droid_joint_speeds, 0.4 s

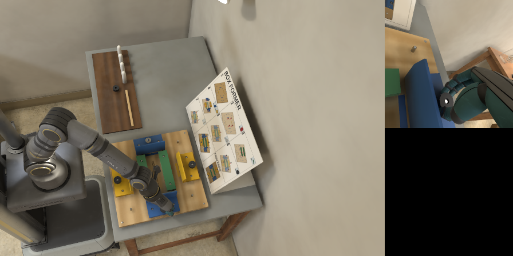R joints 0 20 -31 112 -6 20 31, 462 -236 49, -2 7 -100, 61 -79 -7, 20, tips 7 24 104, 20 54 105, 5 58 105. Torso joints 432. Base. Camera 354 -593 1375, 20 44 -88, 97 -24 9

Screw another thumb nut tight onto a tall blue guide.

[-0.29, 0.71, -0.40, -0.74, 0.31, 1.25, 1.67, 0.95, 0.004, 0.002, 0.000, 0.000, 0.000, 0.000, 0.000, 0.000, 0.000, 0.000, 0.000, 0.000, 0.000]
